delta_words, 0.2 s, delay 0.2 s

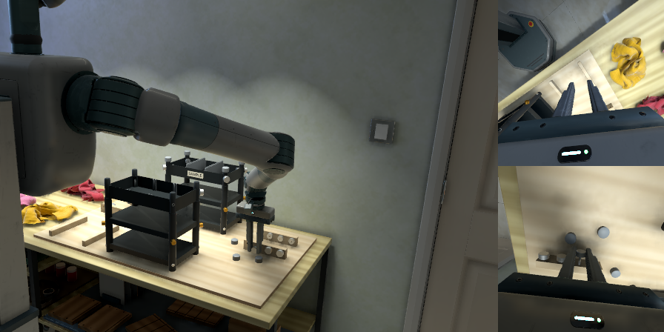R 54 688 1425, 4 100 7, -90 0 43, 23. L -692 498 1545, 0 100 0, -63 0 77, 32. Base. Camera 1511, 1 26 97, 100 -5 0

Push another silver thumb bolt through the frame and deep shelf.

R left 42 up 42 away 9 cw 16 tipleft 2 close 23 L right 0 tipaway 0 B500500500
